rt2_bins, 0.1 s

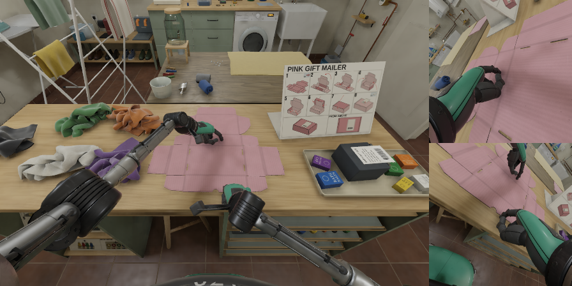R 322 -47 15, -8 1 -100, 100 0 -8, 0, tips 33 78 95, 27 105 123, 6 40 64, -10 37 59, -22 37 55. L 602 27 6, 3 -5 -100, -63 77 -6, 0, tips 33 -78 94, 28 -111 121, 6 -40 64, -10 -37 59, -22 -38 54. Base. Head 0 46. Camera 88 1 571, 68 0 -73, 0 -100 0

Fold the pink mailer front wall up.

0 128 128 125 127 116 128 255 128 128 128 128 128 128 128 128 128 128 128 128 128 128 128 128 128 128 128 128 128 255 128 128 128 128 128 128 128 128 128 128 128 128 128 128 128 128 128 128 128 128
